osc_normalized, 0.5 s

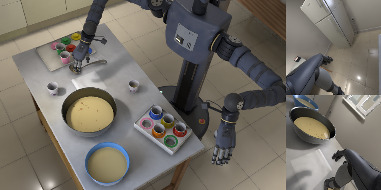R 493 -389 125, 0 0 -100, 98 19 0, 69, tips 15 5 125, 24 88 126, 6 88 125, -10 40 66, -22 39 59. L 539 471 337, 0 0 -100, -85 -52 0, 96, tips 15 12 123, 21 -106 124, 4 -106 125, -13 -107 122, -28 -104 102. Base. Camera 1257 581 1522, -49 -34 -80, -66 75 8

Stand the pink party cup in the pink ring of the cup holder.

[-0.060, -0.734, -0.091, 0.000, -0.009, -0.090, -0.44, 0.000, 0.000, 0.000, 0.000, 0.000, 0.000, 0.000, 0.000, 0.000, 0.000, 0.000, 0.000, 0.000, 0.000, 0.000, 0.000, 0.000, 0.000, 0.000, 0.000, 0.000, -1.00, 0.000, 0.000, 0.000, 0.000, 0.000, 0.000, 0.000, 0.000, 0.000, 0.000, 0.000, 0.000, 0.000, 0.000, 0.000, 0.000, 0.000, 0.000]
